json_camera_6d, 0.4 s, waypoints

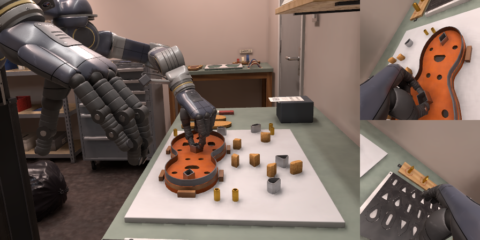R -98 29 384, 5 97 25, 98 0 -20, 96, tips 15 -12 123, 21 106 124, 4 106 125, -13 107 122, -28 104 102. L 42 61 894, 7 97 24, -60 -16 78, 10, tips 15 -29 124, 15 -63 125, 6 -45 63, -10 -43 56, -22 -42 51. Base. Camera 331, -6 -97 -24
{"right": {"position": [-0.098, 0.029, 0.384], "rotation": [0.197, -0.253, 0.947, 0.979, -0.003, -0.204], "gripper": 0.096, "thumb": [0.015, -0.012, 0.123], "index": [0.021, 0.106, 0.124], "middle": [0.004, 0.106, 0.125], "ring": [-0.013, 0.107, 0.122], "little": [-0.028, 0.104, 0.102]}, "left": {"position": [0.042, 0.061, 0.894], "rotation": [-0.797, 0.199, -0.570, -0.600, -0.157, 0.784], "gripper": 0.010, "thumb": [0.015, -0.029, 0.124], "index": [0.015, -0.063, 0.125], "middle": [0.006, -0.045, 0.063], "ring": [-0.010, -0.043, 0.056], "little": [-0.022, -0.042, 0.051]}, "base": [0.000, 0.000, 0.000]}

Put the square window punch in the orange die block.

{"right": {"position": [-0.098, 0.029, 0.384], "rotation": [0.197, -0.254, 0.947, 0.979, -0.003, -0.204], "gripper": 0.096, "thumb": [0.015, -0.012, 0.123], "index": [0.021, 0.106, 0.124], "middle": [0.004, 0.106, 0.125], "ring": [-0.013, 0.107, 0.122], "little": [-0.028, 0.104, 0.102]}, "left": {"position": [0.043, 0.062, 0.895], "rotation": [-0.797, 0.199, -0.570, -0.600, -0.157, 0.784], "gripper": 0.000, "thumb": [0.016, -0.039, 0.121], "index": [0.017, -0.052, 0.122], "middle": [0.006, -0.045, 0.063], "ring": [-0.011, -0.043, 0.055], "little": [-0.022, -0.042, 0.051]}, "base": [0.000, 0.000, 0.000]}
